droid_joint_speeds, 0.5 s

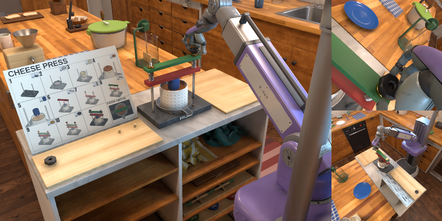R joints 5 120 91 9 -85 -13, 646 -6 230, -2 0 -100, 98 18 -2, 22, tips 16 19 106, 17 78 105, 7 35 85, -8 30 75, -18 31 66. Torso joints 562. Camera -383 698 698, 76 -42 -50, -50 -87 -3

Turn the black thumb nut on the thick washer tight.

[0.13, -0.06, 0.067, 0.51, -0.29, -0.87, 0.84, -0.001, 0.008, -0.003, 0.001, -0.010, -0.001, 0.000, -0.001, -0.003, 0.000, 0.000, 0.000, 0.000, 0.000, 0.000, 0.000]
